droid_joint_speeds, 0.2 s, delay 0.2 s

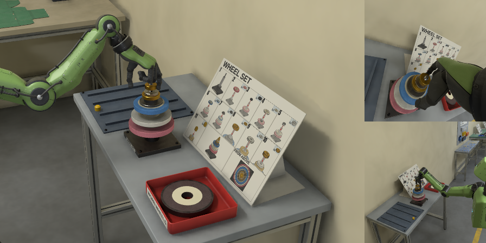R joints 56 32 75 -102 29, 624 -475 208, 0 0 -100, 63 -78 0, 50, tips 15 3 124, 15 91 125, 6 44 74, -10 40 66. Torso joints 628. Base. Camera -304 -1609 930, 60 62 -50, 73 -69 2

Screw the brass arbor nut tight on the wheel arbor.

[-0.07, -0.11, 0.23, -0.16, 0.00, 0.49, 0.000, 0.000, 0.000, 0.000, -0.005, 0.003, 0.000, 0.000, 0.000, 0.000, 0.000, 0.000, 0.000, 0.000, 0.000, 0.00]
